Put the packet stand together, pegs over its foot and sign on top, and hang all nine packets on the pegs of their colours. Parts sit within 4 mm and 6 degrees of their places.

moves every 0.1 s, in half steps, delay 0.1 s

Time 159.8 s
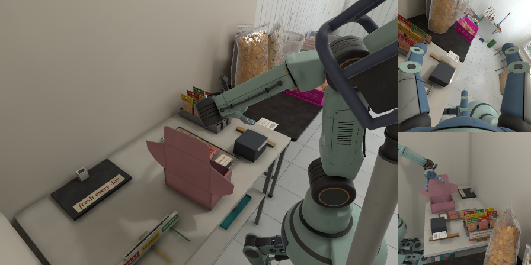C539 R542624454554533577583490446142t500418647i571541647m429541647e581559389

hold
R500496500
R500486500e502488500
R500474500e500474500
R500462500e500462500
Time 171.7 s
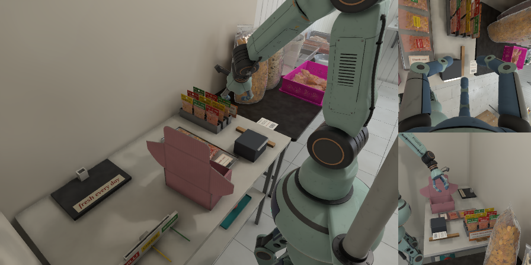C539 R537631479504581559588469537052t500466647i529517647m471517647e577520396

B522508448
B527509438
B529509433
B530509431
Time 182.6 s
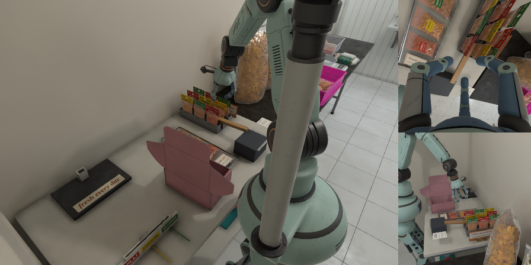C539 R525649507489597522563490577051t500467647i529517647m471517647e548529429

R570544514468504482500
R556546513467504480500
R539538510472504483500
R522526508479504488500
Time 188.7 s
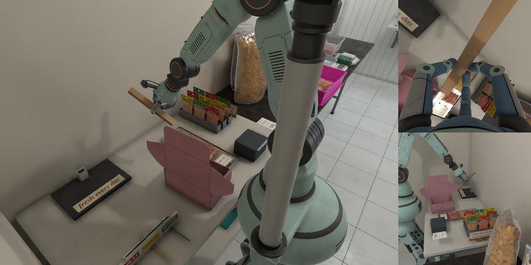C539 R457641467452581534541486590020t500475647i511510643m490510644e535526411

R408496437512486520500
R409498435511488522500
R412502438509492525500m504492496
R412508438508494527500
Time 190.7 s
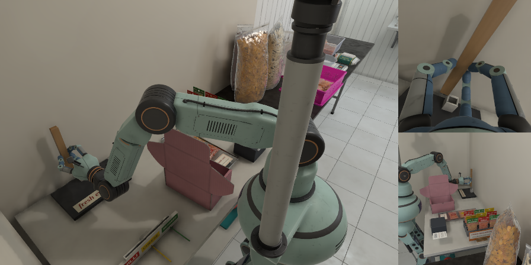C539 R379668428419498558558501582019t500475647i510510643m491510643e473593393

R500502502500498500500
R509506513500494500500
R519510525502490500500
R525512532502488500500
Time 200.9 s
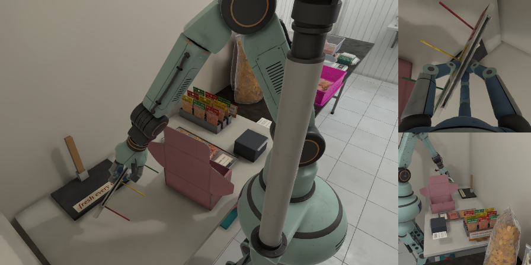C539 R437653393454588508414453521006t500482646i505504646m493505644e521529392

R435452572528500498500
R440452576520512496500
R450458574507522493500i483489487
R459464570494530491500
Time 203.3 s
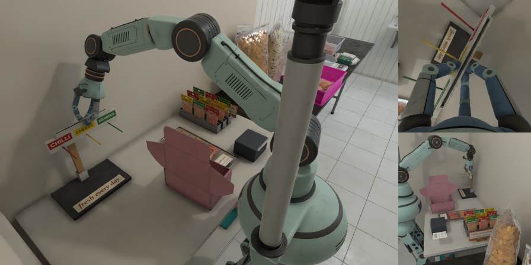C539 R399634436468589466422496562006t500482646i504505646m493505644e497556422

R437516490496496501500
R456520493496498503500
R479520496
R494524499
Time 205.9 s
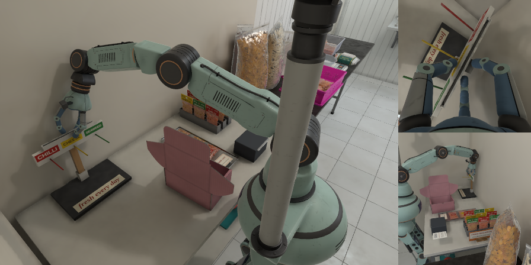C539 R387644434470588463420498560038t500475646i521512646m472515648e485577424

R548440537498510500500m509496498
R570464551498514500500m510495498
R584484561498518500500
R587492564498520500500m503499499
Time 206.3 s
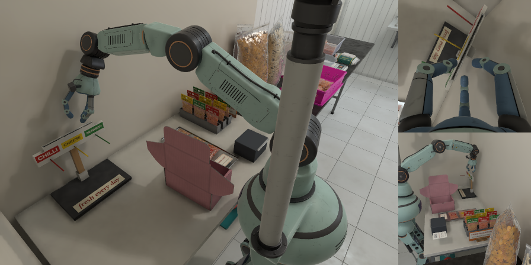C539 R397633442467587464424498565035t500475646i521512646m476514647e494563426

R584496562498518500500
R584500562498518500500
R585502564498520500500
R585504564498518498500
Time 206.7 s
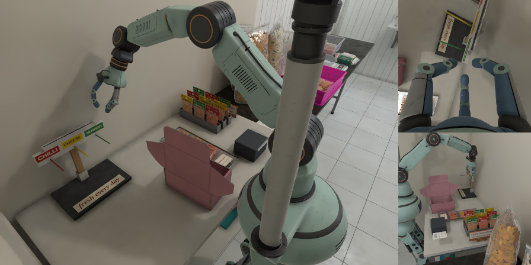C539 R416632456460586468435498576033t500475646i521512646m479512646e508549429

R585506564498518498500
R582508563498520500500
R585510564500520500500
R585512564498518500500
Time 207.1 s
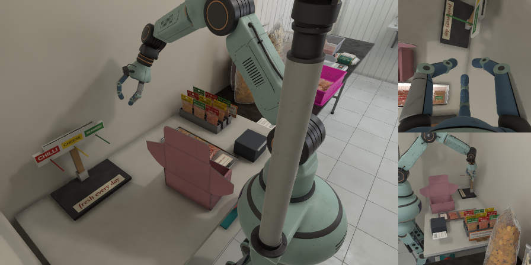C539 R432632469456585472445499584033t500475646i521512646m479513646e519543432

R583514567498518498500
R583516567498520498500
R583518565498520500500
R582518563498520500500
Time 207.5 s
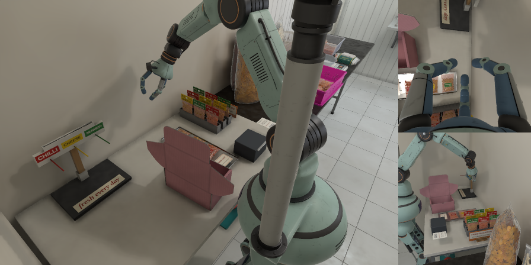C539 R453636485451585478460501592033t500475646i521512646m479513646e528541437

R580520563500520500500
R583522565500520500500
R580520563498520500500
R583522565498522500500
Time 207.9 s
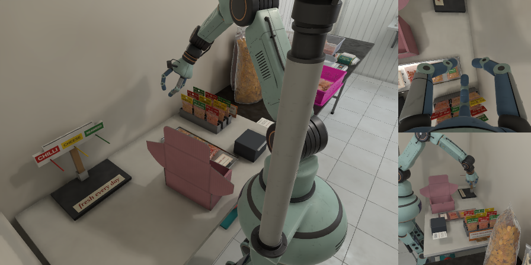C539 R471640499448584485474501597033t500475646i521512646m479513646e535541442

R582524563498522500500
R582526563498522500500
R582526563498522498500
R582526563498522498500
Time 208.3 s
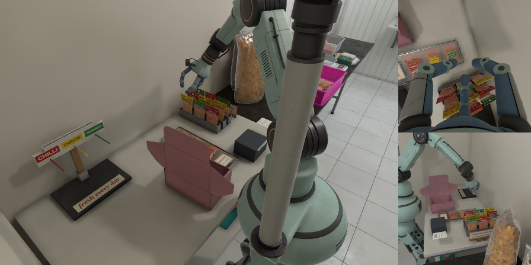C539 R489645513445583492491503600033t500475646i521512646m479513646e543544449

R582528561498524500500
R582528561498526502500
R581530559498526500500
R581532559498526500500
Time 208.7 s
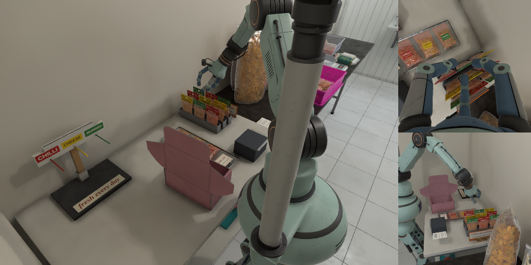C539 R507651527444583500509506599033t500475646i521512646m479513646e551549457

R581536559498528500500
R581538557498530500500
R578542553498532500500
R576548552496534501500
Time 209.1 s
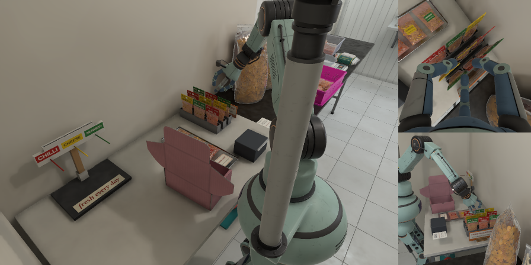C539 R525659540444582510529508595033t500475646i521512646m479513646e559556464

R569558549496536501500
R558568543498536502500
R544566534498532502500
R527552523498524500500
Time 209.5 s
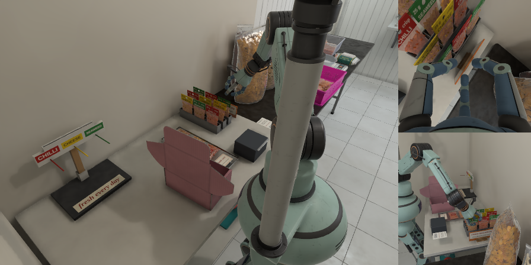C539 R539669550447582520550511586033t500475646i521512646m479513646e566566470

R515536511500514498500
R505516503
R500504500500502500500
hold
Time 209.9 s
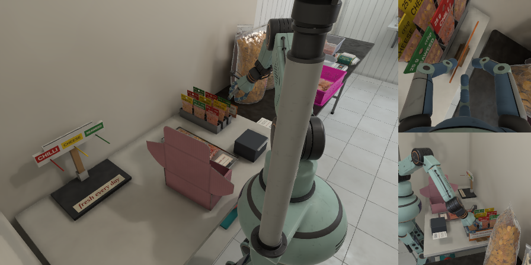C539 R545680555450582527562512577033t500475646i521512646m479513646e568571473

hold
R483516508t500502500i498499500m502499500
R466534513502500500500t500506498i492496497m508495497
R459544519t500502499i498499499m502498499
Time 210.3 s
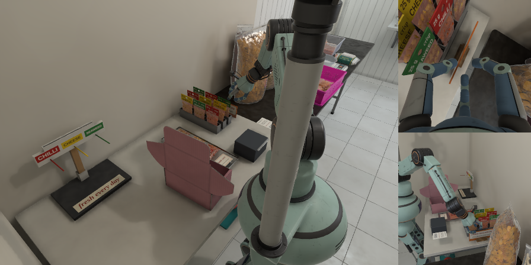C539 R543681555450582527563513577033t500476646i521512646m479512646e567572473

R463544520t500507497i492495496m509495496
R473540516t500500501i500500501m500500501
R482530512t500505499i493496498m507496498
R489516508t500509497i489493495m511494495
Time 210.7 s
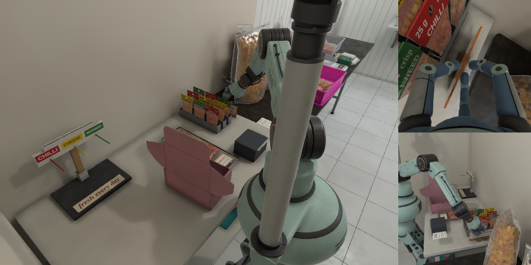C539 R536690559451582528563512577018t500482644i515508644m486508644e563581477

Rt500498501i504502502m496502502
hold
Rt500492503m489506505
Rt500497501m495503502
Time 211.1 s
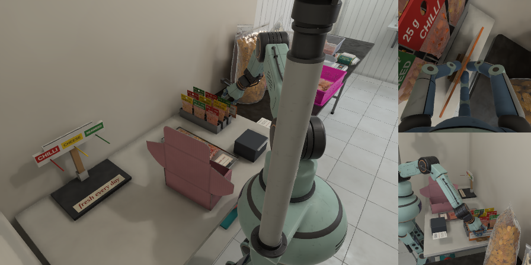C539 R534692560450582528563512577018t500482645i514508645m486508645e562583478

Rm499501501
hold
hold
hold
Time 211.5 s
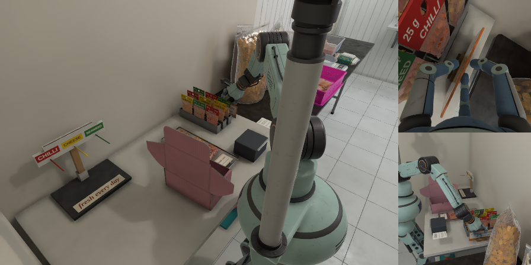C539 R534692560450582528563512577026t500479646i518510646m482511647e563583478

hold
hold
Rt500504500i496498500m505497499
hold
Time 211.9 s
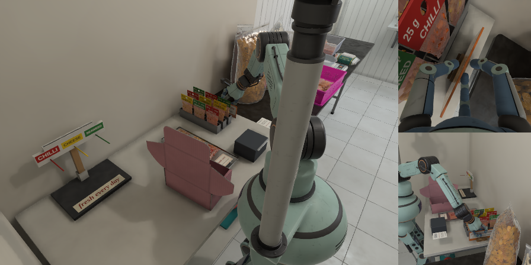C539 R534692560450582528563512577026t500479646i518510646m482511647e563583478

Rt500504500
Rt500504500i496498500m504498500
Rt500504500i496498500m503498500
Rt500504500i496498500m504498500
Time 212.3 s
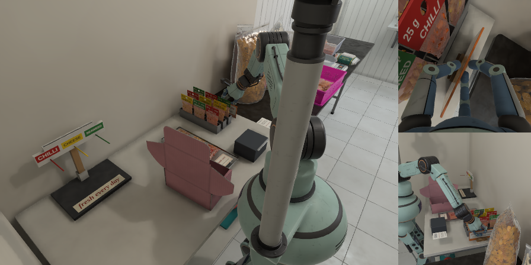C539 R534692560450582528563512577016t500484646i514508646m487508646e563583478

Rt500504500i496498500m504498500
Rt500504500i496498500m504498500
Rt500502500i496498500m504497500
Rt500499500i496497500m504497500
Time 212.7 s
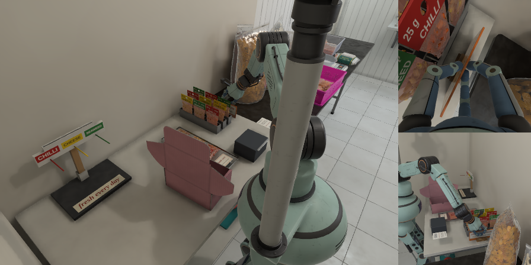C539 R534692560450582528563512577008t500488647i510506647m491506647e563583478

Ri500499500m505496500
Rt500504498i498498498m503497498
Rt500509496i493496495m507495494
Rt500513494i487493492m512492491
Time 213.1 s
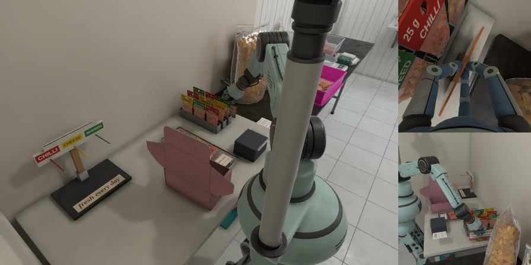C539 R534692560450582528563512577005t500486647i508505647m494504648e563583478

R500492500i487492492m513492491
R500472500m512492492
R500448500
R500430498
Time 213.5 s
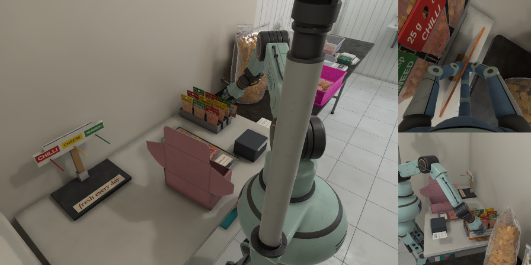C539 R534691560450582528563512577001t500489646i506504645m494504646e562581477

R493416495500498500500
R484406493500494500500
R473400487500490500500
R464400483502486500500
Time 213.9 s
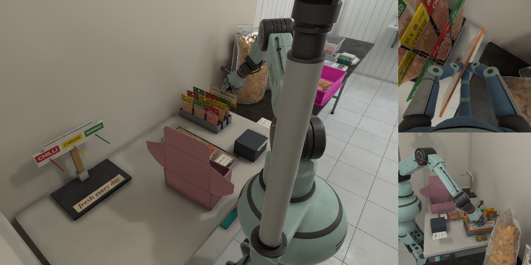C539 R533672560450582527562511578001t500489646i506504645m494504646e562569472

R454404475502482502500
R446414464502480502500
R438426456502478500500
R432436447502476500500
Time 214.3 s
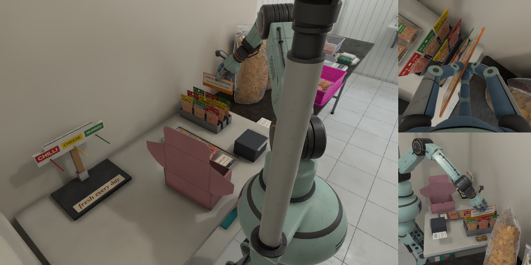C539 R523651554447581523552510585001t500489646i506504645m494504646e558557464

R426448439502476502500
R426458436502476502500
R425462432502476502500
R427468431502476502500
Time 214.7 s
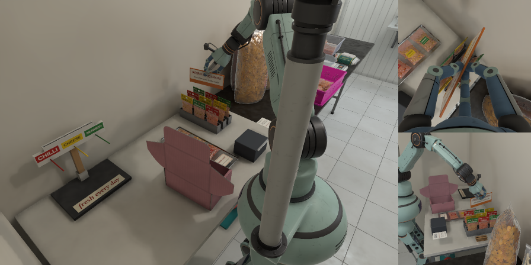C539 R507639541443581515535508593001t500489646i506504645m494504646e552547455

R424472430504476499500
R422474428504476499500
R424476426502478502500
R424480426502478502500
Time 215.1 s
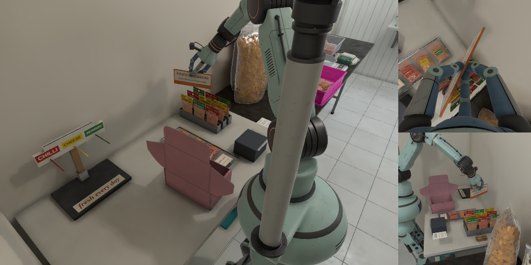C539 R490632525441581507518505598001t500489646i506504645m494504646e546541446

R424482428502478502500
R424482428502478500500
R426482427502478500500
R423484424502478502500
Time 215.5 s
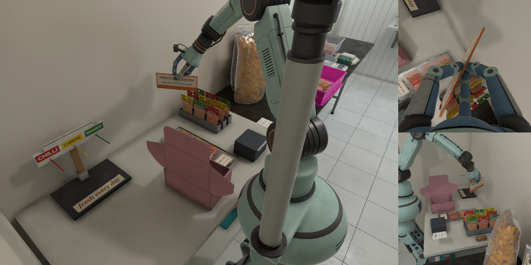C539 R474628509441581499502502600001t500489646i506504645m494504646e540536438

R424486426502478502500
R424486426502478502500
R424486428502478502500
R422488426502476500500
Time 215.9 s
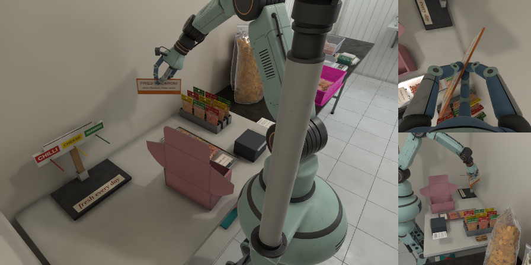C539 R457625492441580491486500599001t500489646i506504645m494504646e535534432

R422490426502478500500
R422490426502478502500
R422490426502478502500
R422492428502478502500
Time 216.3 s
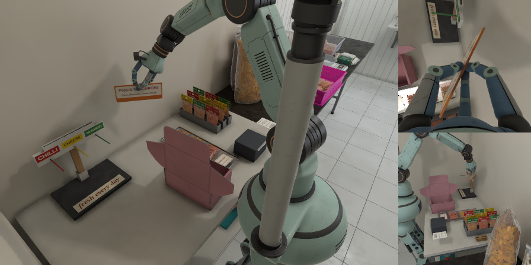C539 R439622475443581483468498595001t500489646i506504645m494504646e528535427

R420492428504476501500
R420494427504476501500
R420496428502476502500
R418498429502474502500
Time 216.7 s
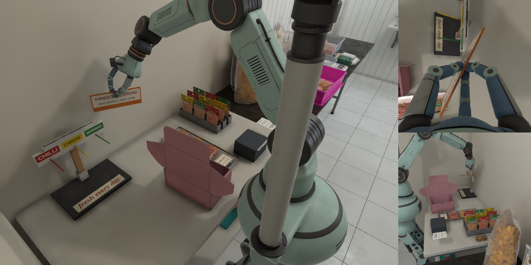C539 R422621459447581476452495588001t500489646i506504645m494504646e519538424

R416498429502474502500
R419500431504474501500
R419504431504474501500
R419506435502474502500
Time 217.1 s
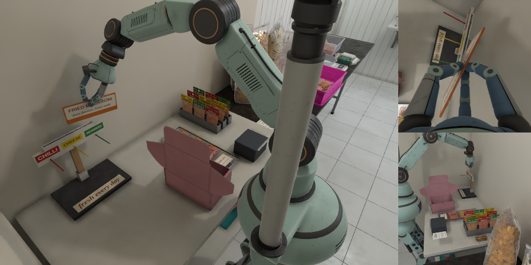C539 R403621443453582468436493576001t500489646i506504645m494504646e506547422

R425506442502476502500
R444506456502482502500
R466502472502488502500
R485500489500494502500
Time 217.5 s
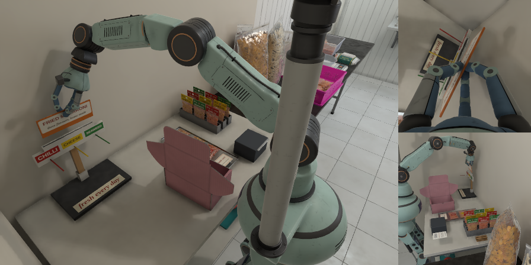C539 R388622430459583462423491564001t500489646i506504645m494504646e493560420

hold
hold
hold
hold
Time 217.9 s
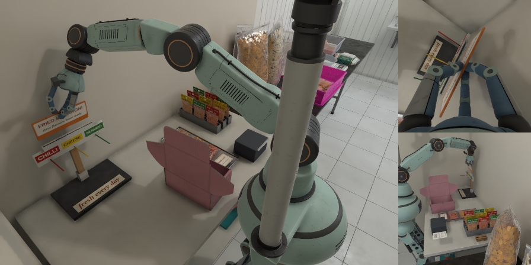C539 R386622429460583461422490561001t500489646i506504645m494504646e491563420

R504516501495498497500
R507530503493498493500
R505532503495498495500
R500524502
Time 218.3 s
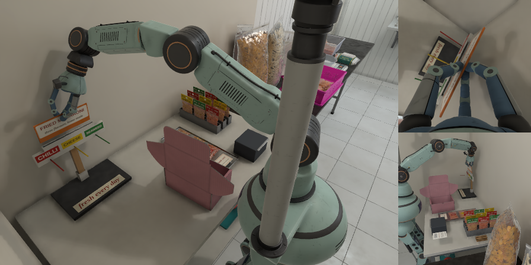C539 R387625429462583458421494561001t500489646i506504645m494504646e490565421

R498520502500500498500
R496518503
R495518503
R496516503
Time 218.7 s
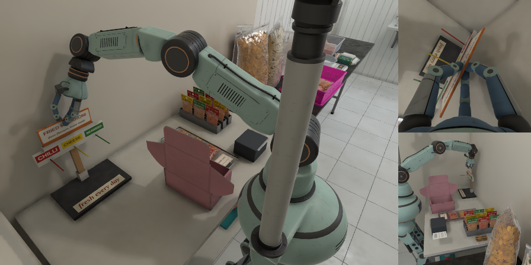C539 R387630429463583458421496561001t500489646i506504645m494504646e489568422

R498510502
hold
hold
hold
